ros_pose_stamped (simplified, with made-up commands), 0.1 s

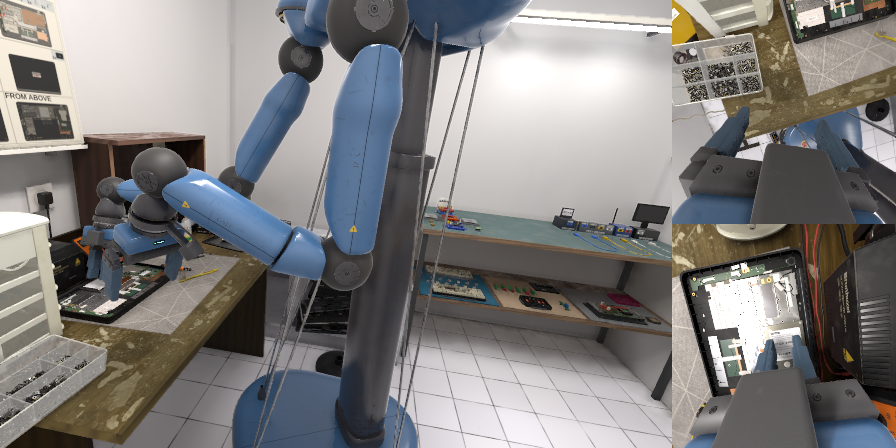R 577 -237 43, 15 31 -94, 91 -42 1, 25. L 406 87 180, 21 -28 -94, -79 -62 1, 94. Base. Camera 273 712 491, -32 -90 -29, -95 31 10
right_pose: {position: {x: 0.5773, y: -0.2374, z: 0.0433}, orientation: {x: -0.828, y: -0.532, z: -0.149, w: 0.091}}
right_gripper: {position: 0.0245}
left_pose: {position: {x: 0.4065, y: 0.0873, z: 0.1803}, orientation: {x: 0.886, y: -0.430, z: 0.157, w: 0.081}}
left_gripper: {position: 0.0940}
base: {forward: 0.0000, left: 0.0000, turn_left: 0.000}

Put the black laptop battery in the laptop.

right_pose: {position: {x: 0.5729, y: -0.2239, z: 0.0541}, orientation: {x: -0.802, y: -0.576, z: -0.143, w: 0.071}}
right_gripper: {position: 0.0645}
left_pose: {position: {x: 0.4138, y: 0.0844, z: 0.1691}, orientation: {x: 0.916, y: -0.367, z: 0.145, w: 0.069}}
left_gripper: {position: 0.0540}
base: {forward: -0.0001, left: 0.0000, turn_left: 0.000}
